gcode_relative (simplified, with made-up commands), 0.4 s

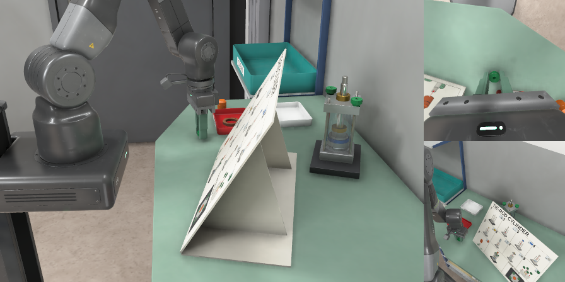R 361 158 18, 0 0 -100, -26 97 0, 22. Base. Camera 373 -956 531, 1 90 -44, 100 -2 -2

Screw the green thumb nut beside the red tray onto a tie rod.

G91 G1 X14.1 Y9.3 Z69.4 A-0.1 B0.1 C11.0 S0.0
